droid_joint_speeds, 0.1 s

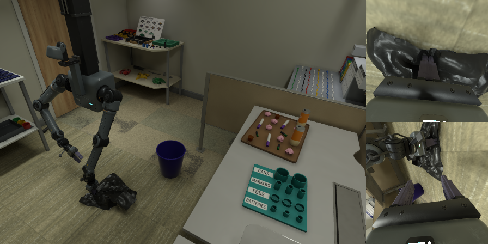R joints 30 47 -107 91 -1 14 -70, 201 -86 226, -1 82 -57, 1 -57 -82, 70. L joints 28 0 -105 23 -27 -14 -156, 291 120 16, 0 0 -100, -100 -1 0, 2. Torso joints 13. Base. Camera 1041 1296 1581, -75 -37 -56, -46 88 4

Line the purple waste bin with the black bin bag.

[0.00, 0.03, -0.01, 0.00, 0.00, 0.02, -0.01, 0.26, 0.18, 0.42, 0.02, 0.94, -0.15, -0.41, 0.25, 1.00, 0.002, 0.000, 0.000, 0.00]
